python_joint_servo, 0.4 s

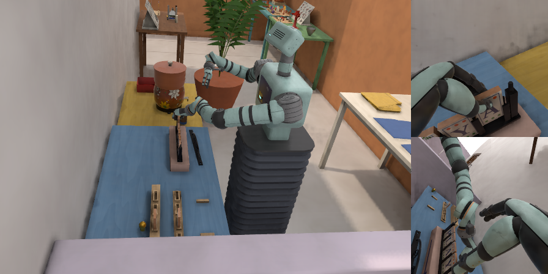R joints -10 58 25 118 150 -88 -31, 314 -316 322, 18 50 -85, 28 80 53, 81, tips 13 -10 103, 18 89 104, 3 90 105. L joints 75 -2 -84 63 42 -59 130, 469 -238 150, 3 -51 -86, -100 1 -4, 6, tips 13 -29 104, 18 -47 106, 4 -47 106. Torso joints 366. Base. Camera 595 1384 1113, -15 -82 -55, -99 12 9
right.servo_j([-0.175, 1.013, 0.438, 2.060, 2.612, -1.532, -0.534])
right.gripper.move(0.081)
right.move_thumb(0.013, -0.010, 0.103)
right.move_index(0.018, 0.089, 0.104)
right.move_middle(0.003, 0.090, 0.105)
left.servo_j([1.304, -0.043, -1.465, 1.106, 0.732, -1.023, 2.261])
left.gripper.move(0.006)
left.move_thumb(0.013, -0.029, 0.104)
left.move_index(0.018, -0.047, 0.106)
left.move_middle(0.004, -0.047, 0.106)
torso.move(0.366)
base.move(0.000, 0.000, 0.000)

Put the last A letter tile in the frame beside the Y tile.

right.servo_j([-0.175, 1.014, 0.440, 2.062, 2.614, -1.531, -0.533])
left.servo_j([1.318, -0.067, -1.552, 1.046, 0.718, -0.947, 2.307])
left.gripper.move(0.000)
left.move_thumb(0.015, -0.043, 0.099)
left.move_index(0.017, -0.039, 0.102)
left.move_middle(0.004, -0.042, 0.103)
torso.move(0.365)
